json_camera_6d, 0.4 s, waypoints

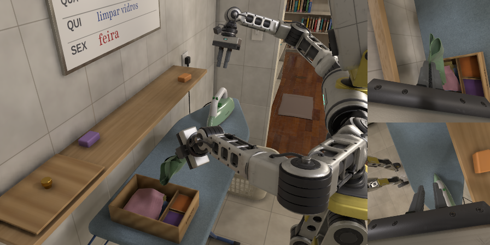R 166 -251 1314, -19 96 22, -86 -27 44, 20. L -12 101 959, -39 29 88, 37 92 -14, 3. Base. Camera 1653, -2 -87 -50
{"right": {"position": [0.166, -0.251, 1.314], "rotation": [-0.482, 0.107, -0.870, -0.856, -0.269, 0.441], "gripper": 0.020}, "left": {"position": [-0.012, 0.101, 0.959], "rotation": [0.842, -0.275, 0.464, 0.374, 0.917, -0.136], "gripper": 0.003}, "base": [0.000, 0.000, 0.000]}

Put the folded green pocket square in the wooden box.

{"right": {"position": [0.166, -0.251, 1.314], "rotation": [-0.482, 0.107, -0.869, -0.856, -0.269, 0.442], "gripper": 0.020}, "left": {"position": [-0.108, 0.138, 0.931], "rotation": [0.824, -0.383, 0.418, 0.422, 0.907, 0.001], "gripper": 0.003}, "base": [0.000, 0.000, 0.000]}
